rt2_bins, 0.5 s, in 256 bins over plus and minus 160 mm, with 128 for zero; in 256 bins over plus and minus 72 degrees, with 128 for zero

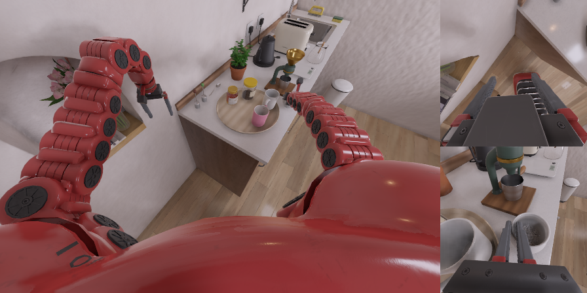R 786 -529 63, 76 -28 -59, -41 -90 -11, 10. L 655 168 177, 0 0 -100, 0 -100 0, 80. Camera 152 -13 668, 50 -9 -86, -17 -98 0

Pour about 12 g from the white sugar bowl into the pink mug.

0 120 150 198 137 134 126 255 128 128 128 128 128 128 0
